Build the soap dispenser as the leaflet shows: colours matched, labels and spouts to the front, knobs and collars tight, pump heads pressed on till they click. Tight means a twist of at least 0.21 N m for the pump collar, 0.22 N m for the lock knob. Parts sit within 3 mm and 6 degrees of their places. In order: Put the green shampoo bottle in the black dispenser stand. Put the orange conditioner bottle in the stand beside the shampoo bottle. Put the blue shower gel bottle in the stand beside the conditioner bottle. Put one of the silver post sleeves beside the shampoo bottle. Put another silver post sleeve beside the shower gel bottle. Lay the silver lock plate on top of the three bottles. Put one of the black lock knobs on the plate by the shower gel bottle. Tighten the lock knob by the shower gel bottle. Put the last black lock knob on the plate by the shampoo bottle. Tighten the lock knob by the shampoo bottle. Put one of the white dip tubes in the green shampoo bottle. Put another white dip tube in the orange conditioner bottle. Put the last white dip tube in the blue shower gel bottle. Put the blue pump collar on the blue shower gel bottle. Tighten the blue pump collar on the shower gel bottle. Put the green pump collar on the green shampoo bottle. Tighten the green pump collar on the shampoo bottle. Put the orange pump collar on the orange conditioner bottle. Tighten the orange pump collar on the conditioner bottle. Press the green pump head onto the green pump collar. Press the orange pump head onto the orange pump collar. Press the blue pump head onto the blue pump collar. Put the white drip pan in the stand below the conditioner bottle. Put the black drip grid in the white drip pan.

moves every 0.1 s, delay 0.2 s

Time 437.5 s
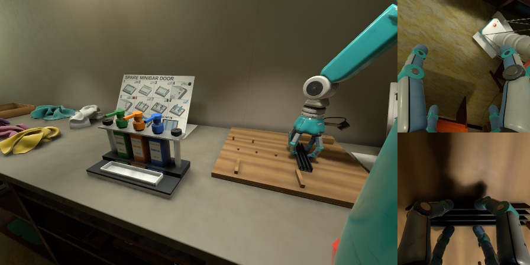C523 R590567369500600500407500463045t500471623i530500623m500529623r470500623e607457328 L399472221500600500570500572126t500573623i573500623m500427623r427500623e384450158 E454523

R490476493501506500500
R479474485501509500500
R469478479501511500500
R463485476501512500500
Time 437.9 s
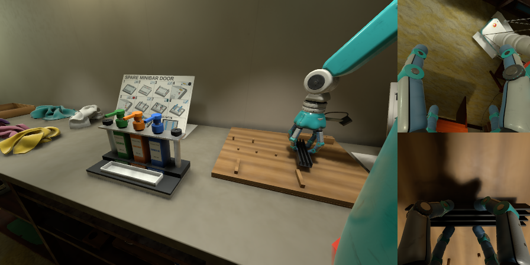C523 R588562368500600501405500467044t500471623i529500623m500529623r470500623e609453325 L399472221500600500570500572126t500573623i573500623m500427623r427500623e384450158 E454523

R460490474501513500500
R459493473501513500500
R459496473501513500500
R458498473501514500500
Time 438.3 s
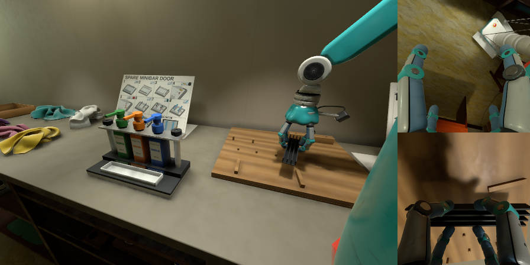C523 R573555358501600502401501484044t500471623i529500623m500529623r470500623e610449322 L399472221500600500570500572126t500573623i573500623m500427623r427500623e384450158 E454523

R458499473501514500500
R458500474501513500500e483514521
R458500475501513501500
R457499477502513501500
